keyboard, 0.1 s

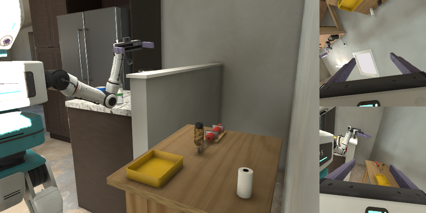R -408 62 604, 72 7 69, 69 -15 -71, 128. L -97 -29 1031, 43 7 -90, 90 -16 41, 128. Base. Camera 391, 0 22 97, 100 2 0

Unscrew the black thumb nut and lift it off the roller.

B 5 0 0.0
